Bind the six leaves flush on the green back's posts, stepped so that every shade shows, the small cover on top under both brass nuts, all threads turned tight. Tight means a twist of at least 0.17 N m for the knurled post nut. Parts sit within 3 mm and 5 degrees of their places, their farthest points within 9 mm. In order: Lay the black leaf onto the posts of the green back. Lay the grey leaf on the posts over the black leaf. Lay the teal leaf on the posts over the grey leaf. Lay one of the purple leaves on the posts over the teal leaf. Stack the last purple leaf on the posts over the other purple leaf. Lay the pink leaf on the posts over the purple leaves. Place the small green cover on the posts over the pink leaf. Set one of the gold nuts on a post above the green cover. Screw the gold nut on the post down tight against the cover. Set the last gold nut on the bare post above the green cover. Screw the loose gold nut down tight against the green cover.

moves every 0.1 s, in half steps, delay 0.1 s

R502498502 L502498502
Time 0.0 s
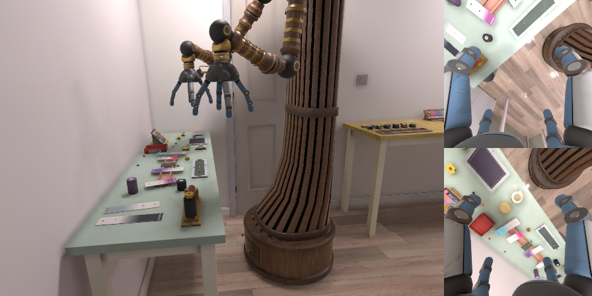C515 R462534629500600500516500401196t500390679i609500679m500609679r391500679e513471720 L505531510500600500484500599196t500610679i610500679m500390679r390500679e583493571

B502502502
B506507508
B511515517
B517523525
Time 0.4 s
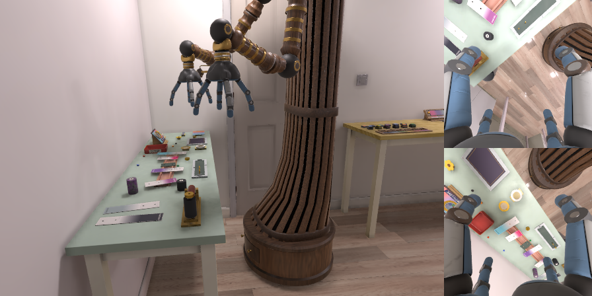C515 R461534623500600499518499402196t500390679i609500679m500609679r391500679e509471713 L507531505500600500482500598196t500610679i610500679m500390679r390500679e583492567

B522530532
B526537539
B530542546
B533546551
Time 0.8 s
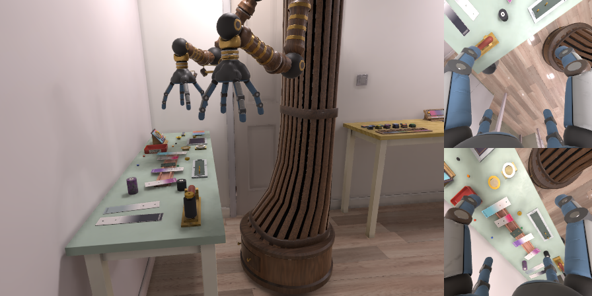C515 R455534587500600500530500405196t500390679i609500679m500609679r391500679e493471683 L515531475500600500470500595196t500610679i610500679m500390679r390500679e584492547

B535550555
B537553557
B538555559
B538556560
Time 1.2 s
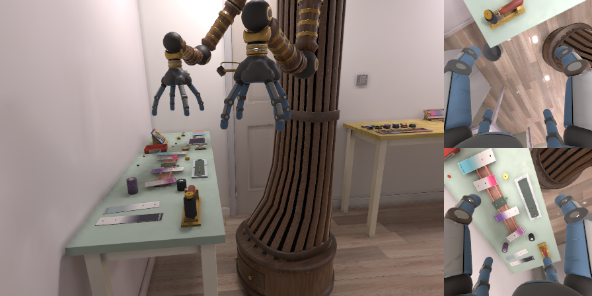C515 R457534535500600500546500411196t500390679i609500679m500609679r391500679e477471637 L535531436500600500454500589196t500610679i610500679m500390679r390500679e590493519

B538555560
B537553558
B535550555
B533546550
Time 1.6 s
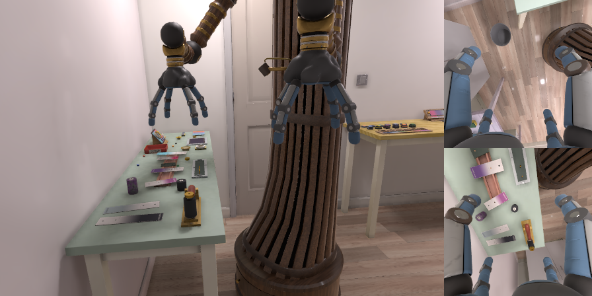C515 R467534482500600501561500421196t500390679i609500679m500609679r391500679e468471587 L562532399500600501439499579196t500610679i610500679m500390679r390500679e601493491

B530541545
B526536540
B521530533
B517523526
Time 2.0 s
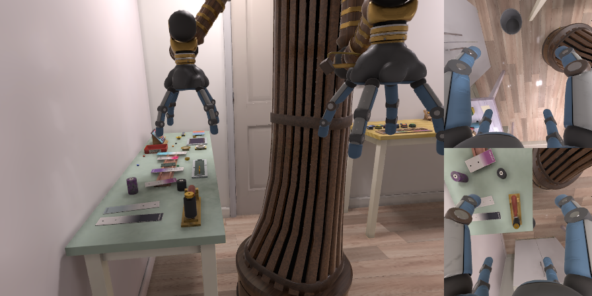C515 R479534451500600501570501429196t500390679i609500679m500609679r391500679e468471559 L582532379500600501430499572196t500610679i610500679m500390679r390500679e610493477

B512516518
B506508509
hold
hold
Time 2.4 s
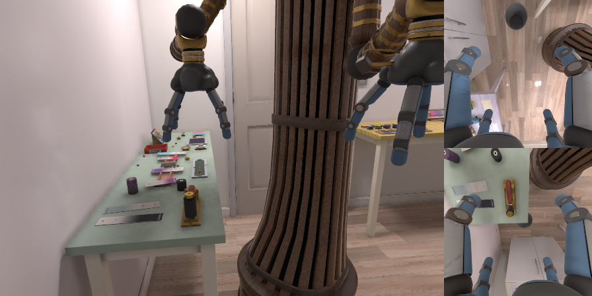C515 R485534438500600501573501432196t500390679i609500679m500609679r391500679e469471543 L591532371500600501427499568196t500610679i610500679m500390679r390500679e615493469

hold
hold
hold
hold
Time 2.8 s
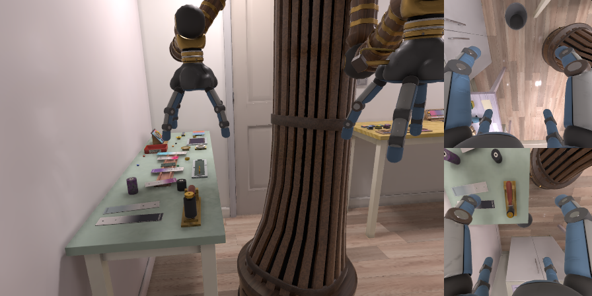C515 R484534440500600500573500432196t500390679i609500679m500609679r391500679e469471542 L591531373500600500427500568196t500610679i610500679m500390679r390500679e615493469

hold
R501498504
hold
hold
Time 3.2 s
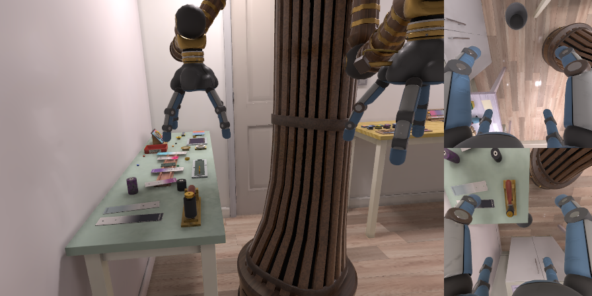C515 R484534439500600500573500432196t500390679i609500679m500609679r391500679e469471542 L591532372500600500427500568196t500610679i610500679m500390679r390500679e615493468

R500502503 L500500503
R500510503e499510496 L499510501e497510494
R501522501e499524496 L500524500e497526494
R501534501e499536496 L501534501e499538496
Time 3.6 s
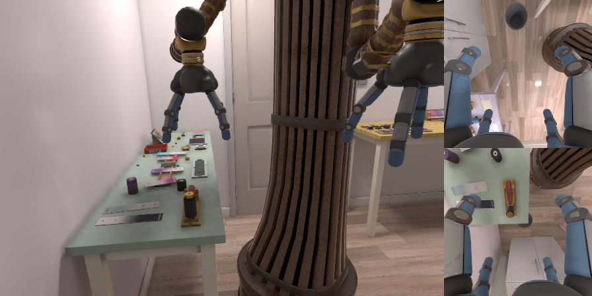C515 R484537439500600500573500432196t500390679i609500679m500609679r391500679e469474542 L591535372500600500427500568196t500610679i610500679m500390679r390500679e615495468

R500544503e500540497 L500542503e500540497
R500550503e501540499 L501548504e500540500
R500544503e500538497 L501544504e499540499
R501540504e500540497 L500542503e497540497
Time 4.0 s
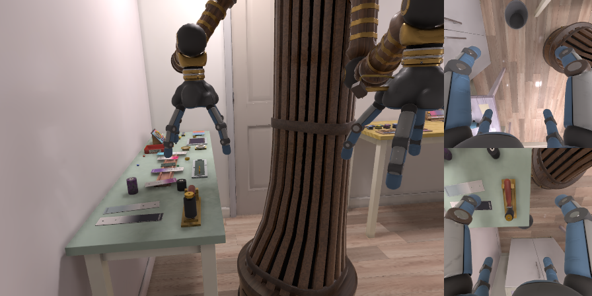C515 R484548439500600500573500432196t500390679i609500679m500609679r391500679e469483542 L591545372500600500427500568196t500610679i610500679m500390679r390500679e615504469

R500540503e500540497 L500540503e499540496
R500540503e499538496 L500538503e499540496
R501536501e499538496 L500534503e497540494
R501538501e499538496 L500538503e499540496
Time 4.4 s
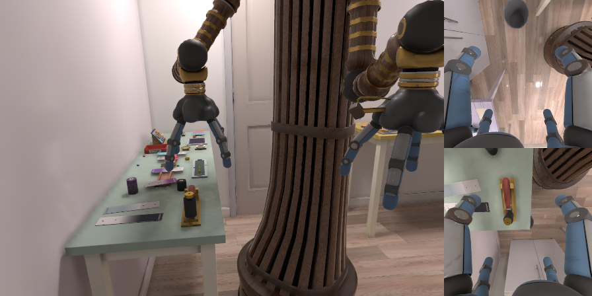C515 R484557439500600500573500432196t500390679i609500679m500609679r391500679e469492542 L591554372500600500427500568196t500610679i610500679m500390679r390500679e615513469

R500538503e499538496 L501540501e499540496
R500536503e497538497 L503538503e499540496
R500536503e499538496 L500536503e499540496
R501538504e500538497 L500538503e499540496
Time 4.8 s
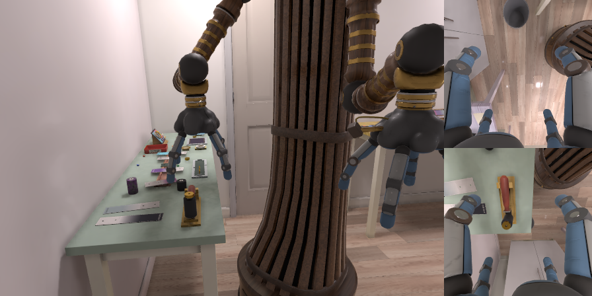C515 R484566439500600500573500432196t500390679i609500679m500609679r391500679e469501542 L591563372500600500427500568196t500610679i610500679m500390679r390500679e615523469

R501540504e500538497 L500538503e499540496
R500536503e499538496 L500534503e497540494
R500526503e496536496 L500526503e496540493
R501514501e496522496 L500514503e496526493
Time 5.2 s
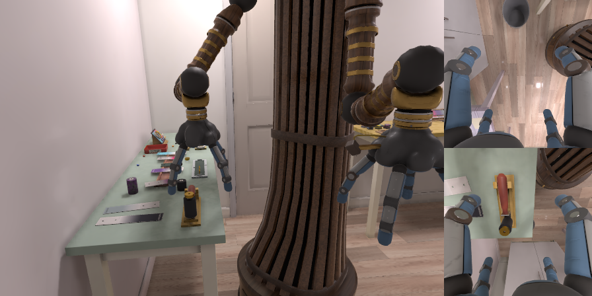C515 R484574439500600500573500432196t500390679i609500679m500609679r391500679e469510542 L591571372500600500427500568196t500610679i610500679m500390679r390500679e615532469

hold
hold
hold
R500500503
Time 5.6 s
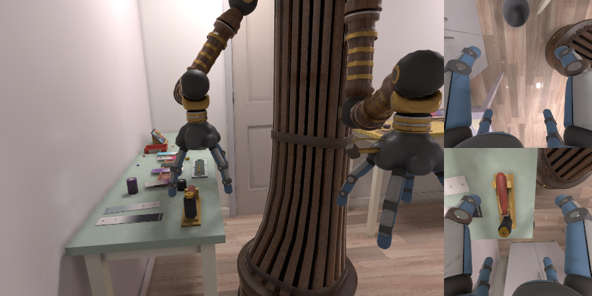C515 R484574439500600500573500432196t500390679i609500679m500609679r391500679e469511542 L591571372500600500427500568196t500610679i610500679m500390679r390500679e615533468

hold
Ri502500499r498500499
Ri511500496r489500496
Ri517500492r483500492
Ri523500487r477500487
Ri525500484r475500484
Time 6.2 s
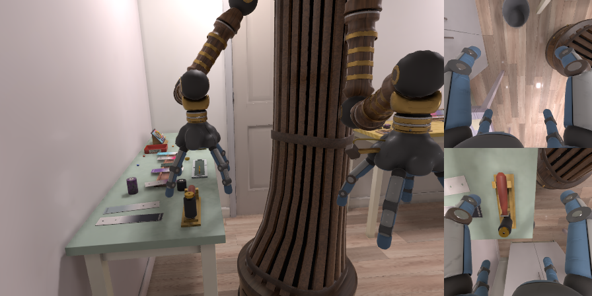C515 R484574439500600500573500432196t500390679i626500672m500609679r374500672e469511542 L591572372500600500427500568196t500610679i610500679m500390679r390500679e615533468

Ri519500487r481500487
Ri512500491r488500491
hold
hold
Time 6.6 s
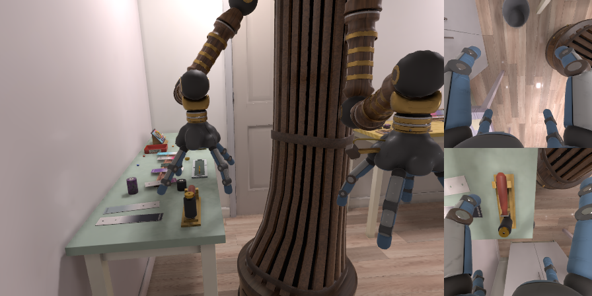C515 R484574439500600500573500432196t500390679i645500658m500609679r355500658e469511542 L591572372500600500427500568196t500610679i610500679m500390679r390500679e615533468

R497500503500506500500t500505500m500495500
R491500503500516500500t500510500m500490500
R486500503500530500500t500512500m500489500
R482502504500544500500t500509500m500489500
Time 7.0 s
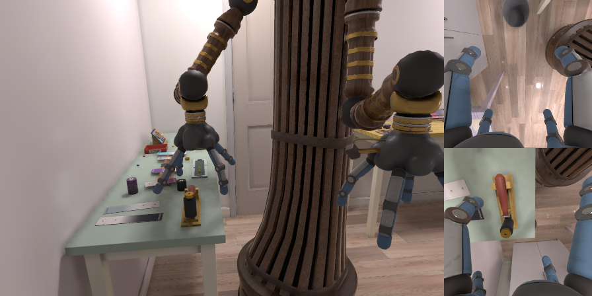C515 R482575439500600501564500423180t500400679i646500658m500600679r354500658e470512542 L591572372500600500427500568196t500610679i610500679m500390679r390500679e615533468

R479502504500554500500t500507500m500489500
R475502506499562501500t500505500m500489500
R473504504499564501500t500505500m500489500
R473504504500564500500t500506500m500489500
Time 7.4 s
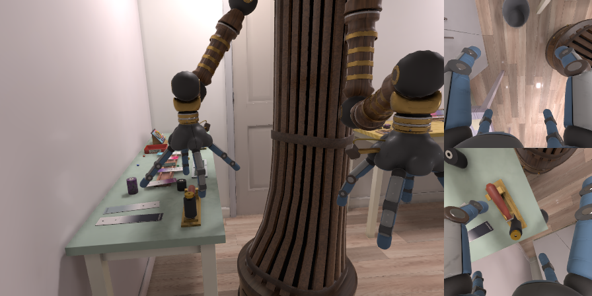C515 R477575440500600500522500402158t500409679i646500658m500586679r354500658e476516544 L591572372500600500427500568196t500610679i610500679m500390679r390500679e615533468

R473502504500564500500t500507500m500489500e514506494
R473502504500562500500t500508500m500489500
R470502504500562503500t500508500m500489500
R473504504500564503500t500508500m500489500
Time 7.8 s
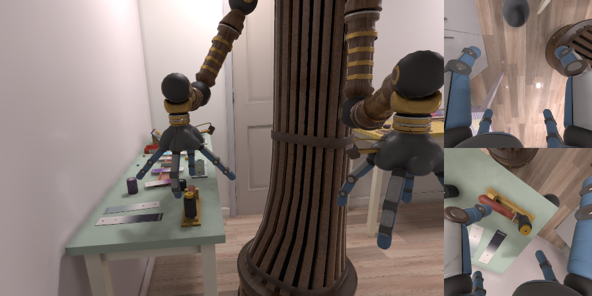C515 R470576440500600500473500404136t500418679i646500658m500573679r354500658e480518543 L591572372500600500427500568196t500610679i610500679m500390679r390500679e615532468

R476502504500564500500t500508500m500488500
R473502504500564500500t500508500m500488500
R473502504499564501500t500508500m500488500e506502494
R473502504499562501500t500510500m500487500
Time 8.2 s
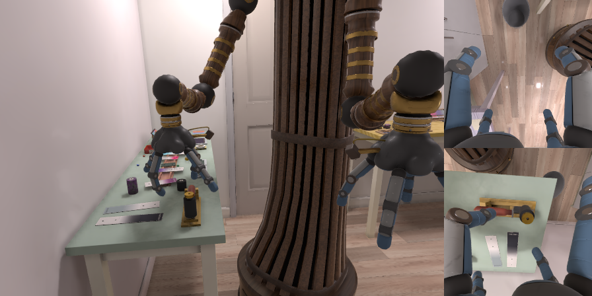C515 R465577440501600500429501429112t500428679i646500658m500559679r354500658e484520542 L591572372500600500427500568196t500610679i610500679m500390679r390500679e615532468

R470502504499562501500t500511500m500487500
R472502505500564500500t500512499m500487495
R473502504500564500500t500512499m500487489
R473502504499564501500t500512500m500489488
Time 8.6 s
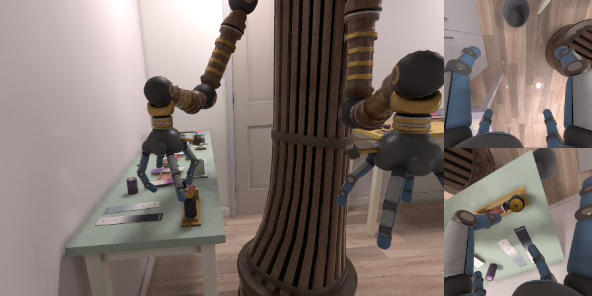C515 R459578441501600500406501466084t500441679i646500658m500545676r354500658e486520541 L591572372500600500427500568196t500610679i610500679m500390679r390500679e615533468

R473504504500562503500t500511500m500495493
R473504504501562501500t500511495m500496494e496496490
R472502503500564500500t500512489e493494490
R470500504499564501500t500511488
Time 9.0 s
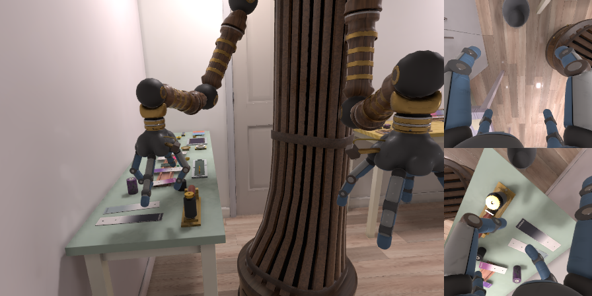C515 R452579441500600500402500522057t500458673i646500658m500535664r354500658e487520539 L591572372500600500427500568196t500610679i610500679m500390679r390500679e615533468

R473502504499564501500t500505494
R476502504500564500500t500503496
R473502504500564500500t500502498m500499500 L501498501
R473502504499562501500t500502501i498500502m500495497r502500502
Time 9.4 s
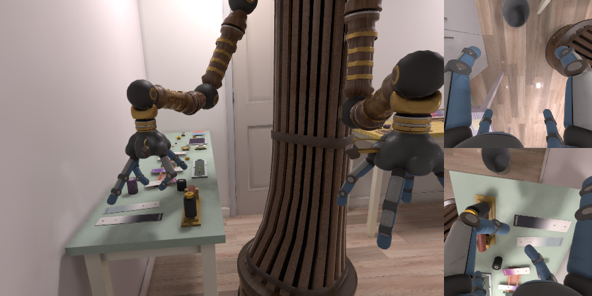C515 R445580442501600500425500566050t500465665i646500658m500534664r354500658e488520536 L591572372500600500427500568196t500610679i610500679m500390679r390500679e615533468

R472502505499562501500t500498502i500500499m500501500r500500499
R473502504500564500500t500500498m500501500e492492489
R473500504500562500500e489490489
R473502504501558501500i503500497m500501501r497500497e493492487
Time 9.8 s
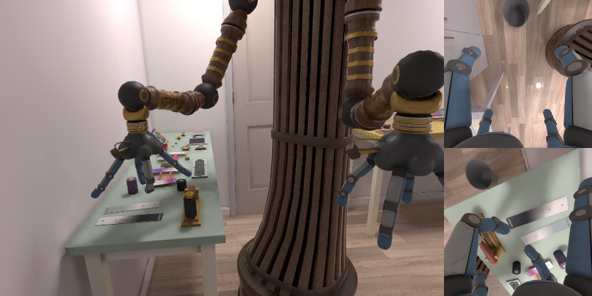C515 R439580442501600500465500594049t500465664i642500661m500533663r358500661e487519535 L591571372500600500427500568196t500610679i610500679m500390679r390500679e615532468

R473508504500548503500i503500497r497500497e493492487 L500498503
R473514504499534501500i503500497r497500497
R472524505500520500500
R473536504500508500500i503500497r497500497
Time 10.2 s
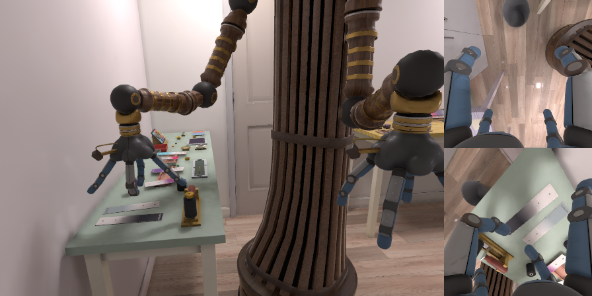C515 R433584443500600501493500600049t500465664i640500663m500534664r360500663e485517533 L591571372500600500427500568196t500610679i610500679m500390679r390500679e615532468

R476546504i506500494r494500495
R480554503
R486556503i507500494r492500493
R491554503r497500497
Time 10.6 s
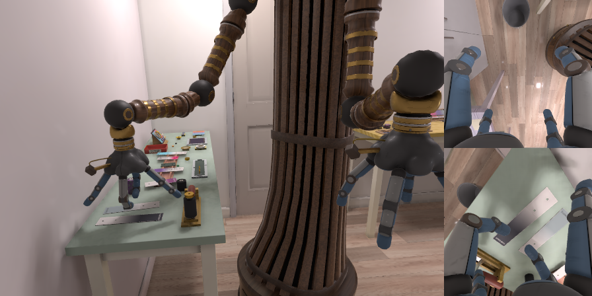C515 R428596443501600501494499600049t500466664i641500662m500534664r355500659e484515530 L591571372500600500427500568196t500610679i610500679m500390679r390500679e615532468

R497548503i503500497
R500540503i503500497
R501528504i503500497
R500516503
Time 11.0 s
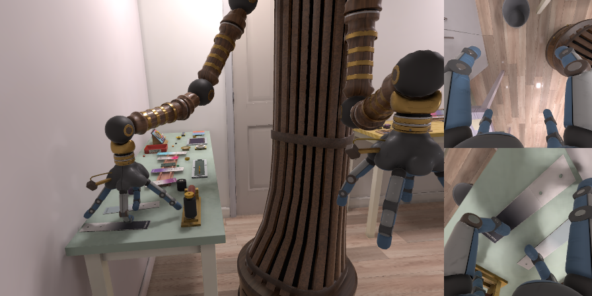C515 R428605443501600501493499600049t500466664i642500661m500534664r354500658e483515529 L591571372500600500427500568196t500610679i610500679m500390679r390500679e615532468

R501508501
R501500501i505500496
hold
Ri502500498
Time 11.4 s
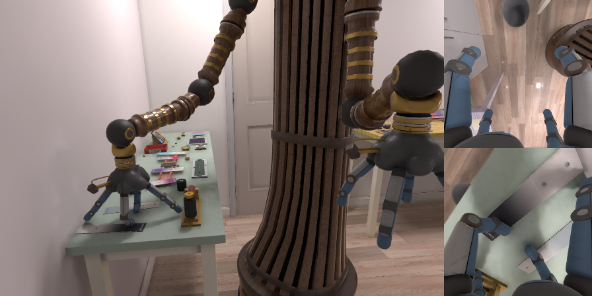C515 R428607443500600500493500600049t500466664i645500659m500534664r354500658e484515528 L591571372500600500427500568196t500610679i610500679m500390679r390500679e615532468

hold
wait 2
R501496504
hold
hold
